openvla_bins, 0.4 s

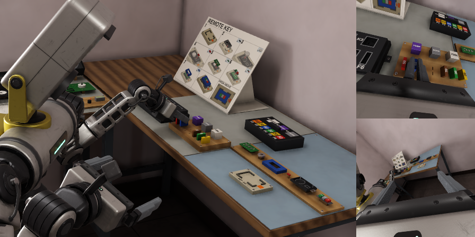R -86 114 1047, 49 -14 86, 74 58 -33, 110. L 20 1 1988, 68 42 60, 48 36 -80, 7. Base. Camera 792, 7 -92 -37

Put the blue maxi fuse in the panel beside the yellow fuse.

128 128 128 128 128 128 255 127 96 121 128 128 128 1 128 128 128
